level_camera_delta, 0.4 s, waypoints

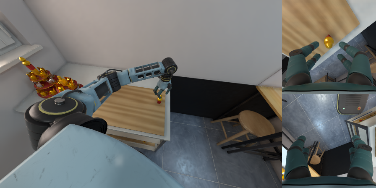R 442 335 -91, 0 100 1, -81 0 59, 112, tips 19 -66 131, 19 66 131, -19 66 131, -19 -66 131. L 142 511 405, 0 100 0, 83 0 56, 48, tips 18 32 131, 19 -32 131, -19 -32 131, -19 32 131. Base. Head 36 52. Camera 1396, 0 79 61, 100 0 0

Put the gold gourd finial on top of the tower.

R500500500499500500500t500500500i500500500m500500500r500500500 L498532500500500500481t500491500i500508500m500505500r500492500 B500500500 E500500
